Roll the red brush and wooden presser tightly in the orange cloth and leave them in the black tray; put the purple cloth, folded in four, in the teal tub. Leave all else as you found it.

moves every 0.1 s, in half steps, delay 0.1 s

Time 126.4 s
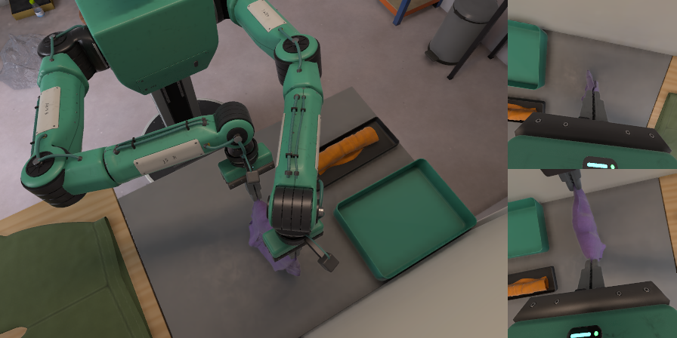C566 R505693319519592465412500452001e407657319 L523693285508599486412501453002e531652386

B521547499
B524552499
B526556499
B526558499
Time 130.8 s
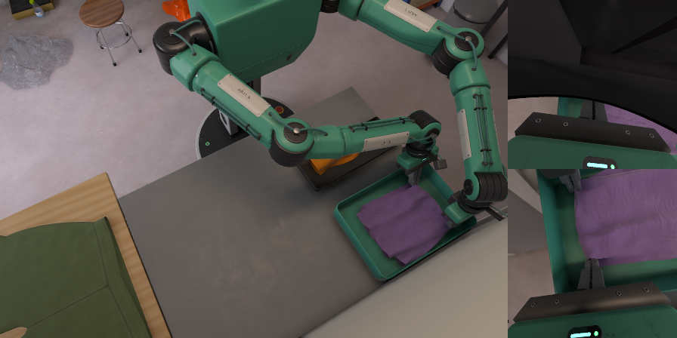C566 R623749351520591464412500453001e521686353 L641750316507599486412500453002e635678417

R497496501 L497496501
hold
hold
R497496501 L498496503
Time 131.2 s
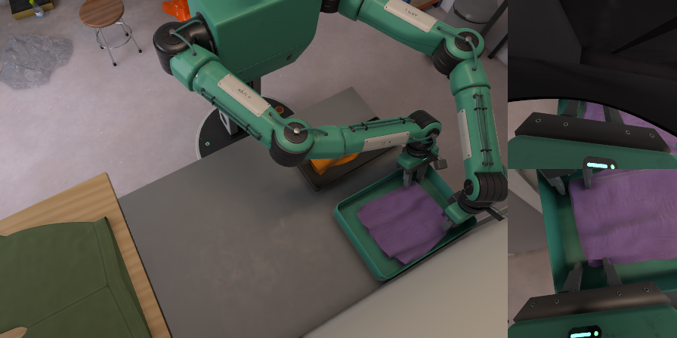C566 R623749351519591464412500453039e521686353 L641750316507599486412500453040e635678417

R497492501 L498492503
R496482502 L498482503
R495470504 L494470506
R493448507 L492448509
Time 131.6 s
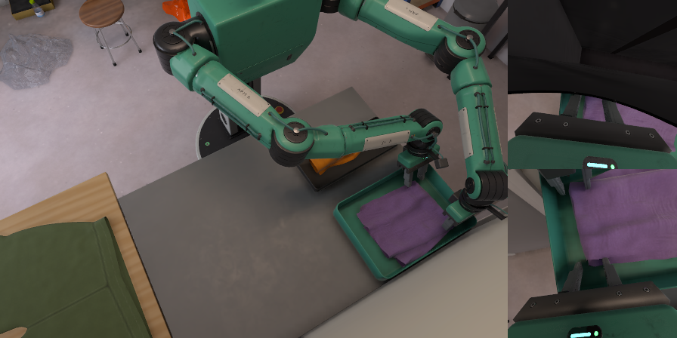C566 R623745351520591464412500453039e521684352 L641747317507599486412500453040e636677418

R491430511 L490428513
R477424511 L487420520e510458518
R458426512e476460471 L481422531
R430438507 L472428546
